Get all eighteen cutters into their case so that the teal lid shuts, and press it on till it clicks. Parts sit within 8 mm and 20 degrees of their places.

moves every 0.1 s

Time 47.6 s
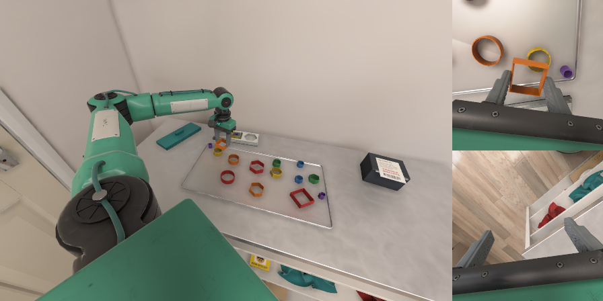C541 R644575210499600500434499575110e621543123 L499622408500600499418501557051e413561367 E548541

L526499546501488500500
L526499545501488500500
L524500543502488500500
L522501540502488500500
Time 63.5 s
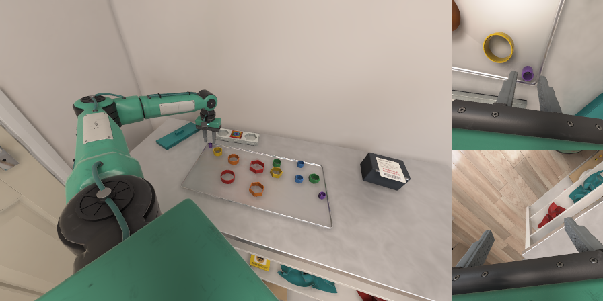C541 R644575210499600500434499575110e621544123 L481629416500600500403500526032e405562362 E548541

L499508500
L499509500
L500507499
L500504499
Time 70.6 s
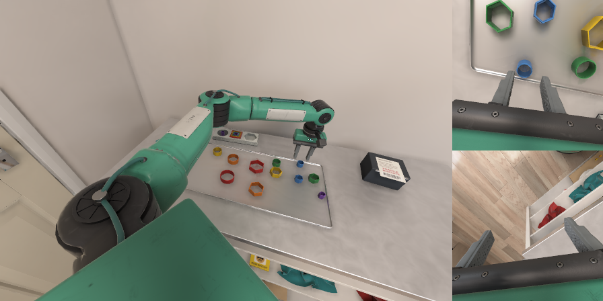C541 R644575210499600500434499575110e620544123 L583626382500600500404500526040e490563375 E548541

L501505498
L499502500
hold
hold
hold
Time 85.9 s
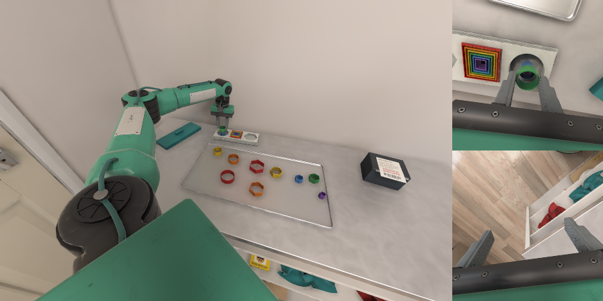C541 R644575210499600500434499575110e621544123 L497625442500600500404500526035e432562375 E548541

L501499498
hold
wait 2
L499500499
L499501499
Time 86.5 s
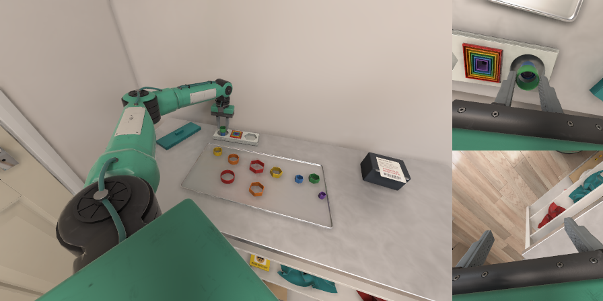C541 R644575210499600500434499575110e621544123 L497625442500600500404500526035e432562375 E548541

L499503499
L499504499
L500505499
L500504499
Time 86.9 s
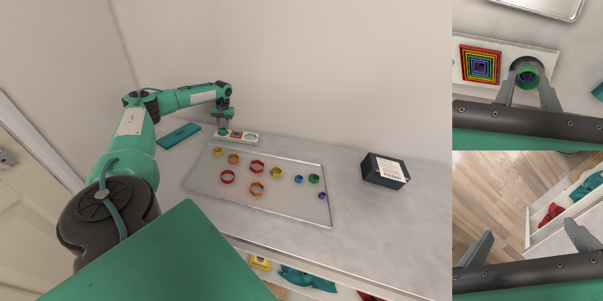C541 R644575210499600500434499575110e621544123 L497628442500600500404500526035e432563375 E548541

L500504500
L499504500
L499504499
L499504499e503498501
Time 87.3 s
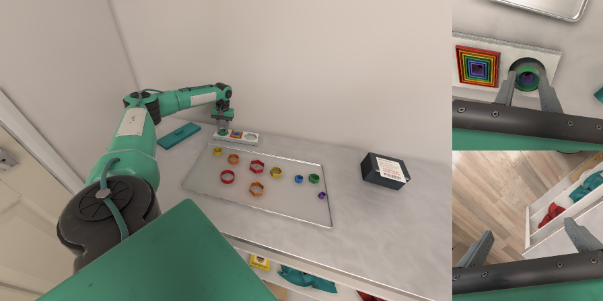C541 R644575210499600500434499575110e621544123 L497630442500600500404500526035e432564375 E548541

L499504499
L500503499
L500503499
hold
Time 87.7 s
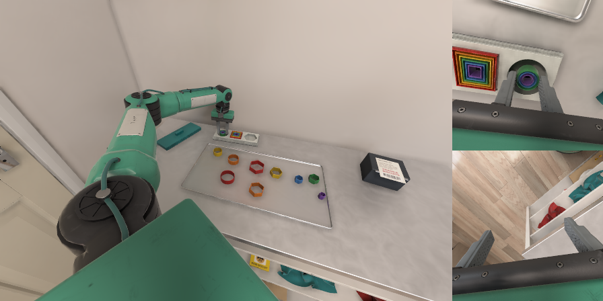C541 R644576210499600500434499575110e621544123 L497633442500600500404500526035e433564375 E548541

hold
hold
L499498499500500500505
hold
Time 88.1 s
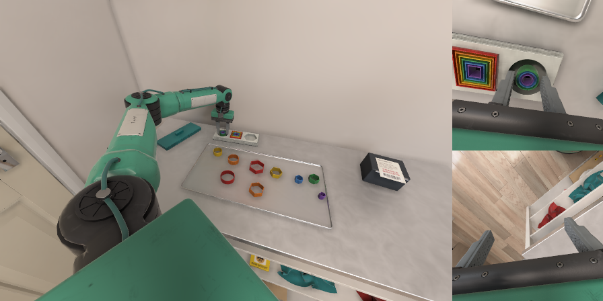C541 R644575210499600500434499575110e621544123 L497633442500600500404500526040e433564375 E548541

hold
hold
L500495499
L500486499
L498481490
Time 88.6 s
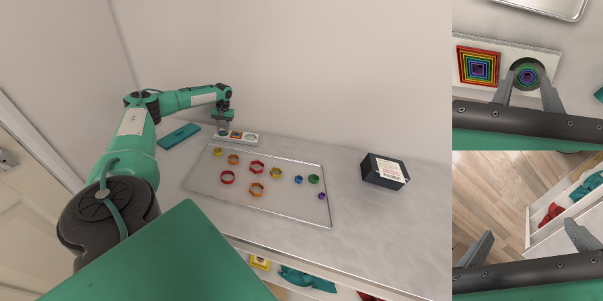C541 R644575210499600500434499575110e621544123 L497629441500600500404500526040e432563375 E548541

L496482475
L493486460500500500516
L492493451
L492498448
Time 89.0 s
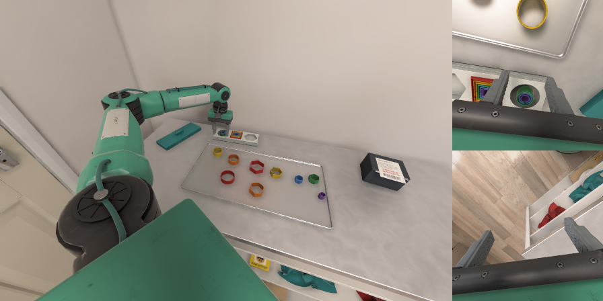C541 R644575210499600500434499575110e621544123 L494625424500600500404500526056e420562370 E548541

L492500448
L493502454
L494505463
L496507475
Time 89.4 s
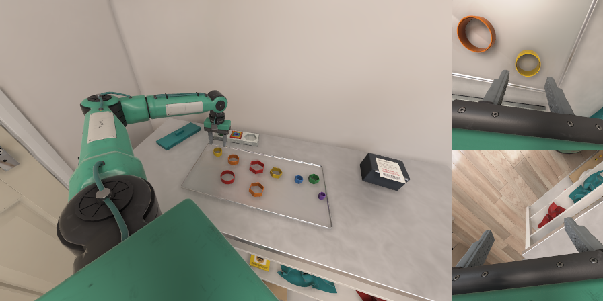C541 R644575210499600500434499575110e621544123 L491626406500600500404500526056e409562364 E548541

L498508487
L499506495
hold
L499500499
hold
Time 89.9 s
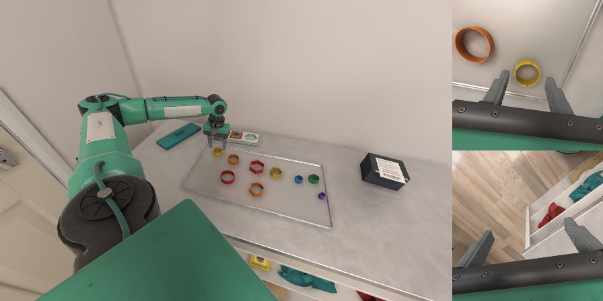C541 R644575210499600500434499575110e621544123 L491628404500600500404500526056e407562363 E548541

L500499499
L500501500
L500504500
L500507500
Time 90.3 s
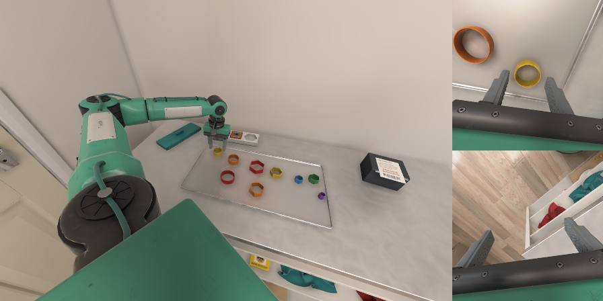C541 R644575210499600500434499575110e621544123 L491630404500600500404500526056e408562364 E548541

L499509500
L499508500
L500505499
L500503499
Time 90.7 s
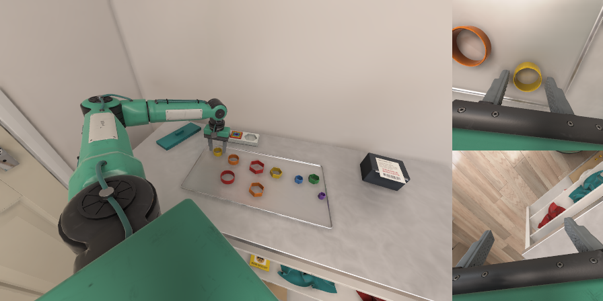C541 R644575210499600500434499575110e621544123 L491633404500600500404500526056e408562364 E548541

hold
hold
L500498499500500500483
hold
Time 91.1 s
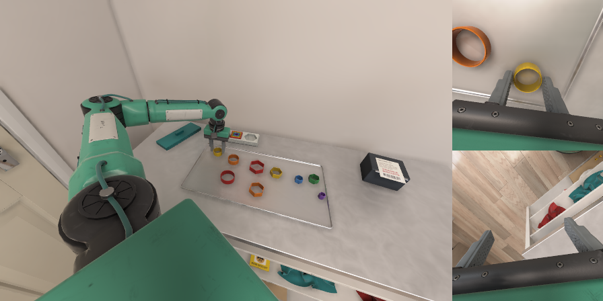C541 R644575210499600500434499575110e621544123 L491633404500600500404500526044e408563364 E548541

hold
hold
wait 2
L499488499
L499477500
